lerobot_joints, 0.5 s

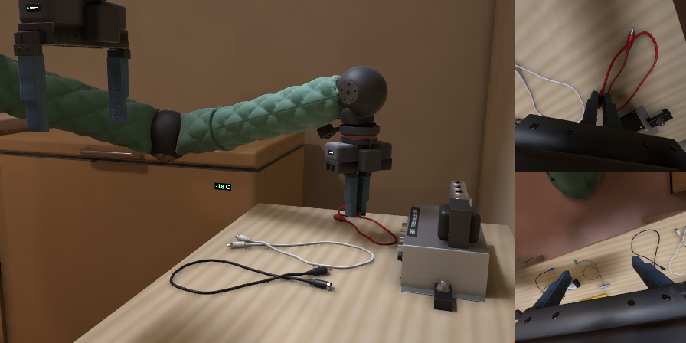R joints 96 19 -82 109 -82 97 -89, 632 111 247, 0 0 -100, 0 100 0, 110. L joints 51 55 -38 85 67 -105 -25, 826 569 52, 0 0 -100, 67 74 0, 10. Torso joints 564. Camera 1046 -326 297, -41 89 -19, 91 42 1
{"right_j1.pos": 96.1, "right_j2.pos": 19.5, "right_j3.pos": -82.4, "right_j4.pos": 109.2, "right_j5.pos": -81.8, "right_j6.pos": 97.1, "right_j7.pos": -89.4, "right_grip.pos": 100, "left_j1.pos": 51.1, "left_j2.pos": 55.4, "left_j3.pos": -37.9, "left_j4.pos": 85.4, "left_j5.pos": 66.5, "left_j6.pos": -105.1, "left_j7.pos": -25.4, "left_grip.pos": 9, "t1.pos": 564.1}

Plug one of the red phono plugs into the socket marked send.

{"right_j1.pos": 96.1, "right_j2.pos": 19.5, "right_j3.pos": -82.4, "right_j4.pos": 109.2, "right_j5.pos": -81.8, "right_j6.pos": 97.0, "right_j7.pos": -89.3, "right_grip.pos": 100, "left_j1.pos": 51.9, "left_j2.pos": 52.0, "left_j3.pos": -37.2, "left_j4.pos": 82.9, "left_j5.pos": 63.8, "left_j6.pos": -105.8, "left_j7.pos": 9.9, "left_grip.pos": 0, "t1.pos": 564.8}
